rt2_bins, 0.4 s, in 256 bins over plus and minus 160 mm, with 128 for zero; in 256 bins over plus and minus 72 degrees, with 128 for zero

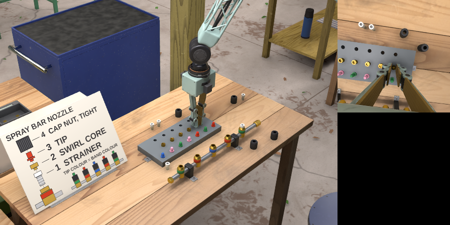R 829 -6 52, 0 0 -100, -69 -72 0, 17. Base. Camera 890 1667 1248, 3 -82 -57, -100 -4 0

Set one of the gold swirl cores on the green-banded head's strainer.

0 126 128 140 128 128 128 237 128 128 128
